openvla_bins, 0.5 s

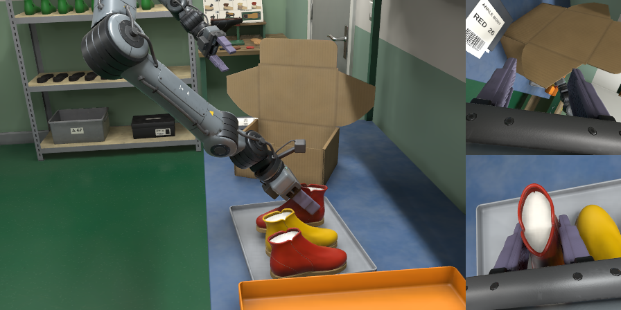R 180 112 1188, 71 59 38, 17 38 -91, 40. L -19 -322 1696, 60 71 -37, 33 -64 -70, 68. Base. Camera 653, -4 -92 -39

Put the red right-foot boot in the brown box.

126 52 151 129 142 131 71 128 128 128 128 128 128 184 128 128 128
